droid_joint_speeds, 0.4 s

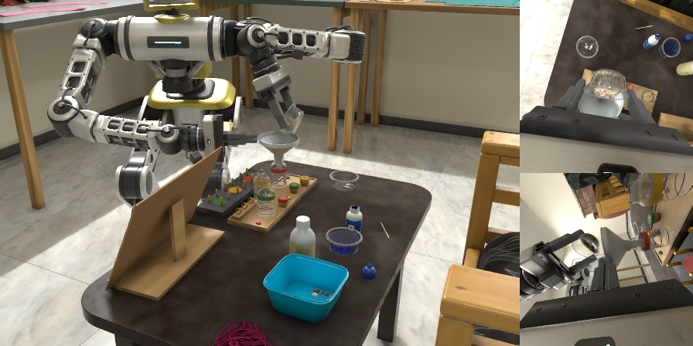R joints 57 6 -90 87 2 12 146, 348 253 141, -3 100 3, -2 3 -100, 0. L joints 88 70 -77 131 75 -116 -54, 355 343 194, 14 42 -89, 95 -32 0, 72. Torso joints 32. Base. Camera 1608 360 586, -92 -7 -39, -7 100 -1

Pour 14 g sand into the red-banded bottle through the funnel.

[0.00, 0.00, -0.01, -0.01, 0.04, 0.01, -0.04, 1.00, 0.10, -0.03, -0.18, 0.05, -0.07, 0.00, 0.11, 0.39, 0.003, 0.000, 0.000, 0.000]
